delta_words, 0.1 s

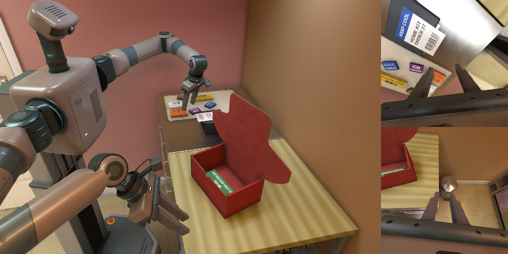R -30 593 418, 61 79 2, 4 0 -100, 30. L -23 669 1192, -20 96 20, -62 4 -78, 63. Base. Camera 1745, -1 56 83, 100 2 0

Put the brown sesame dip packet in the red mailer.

R right 0 tipaway 0 L right 3 down 17 away 71 ccw 4 tipleft 1 B500500500
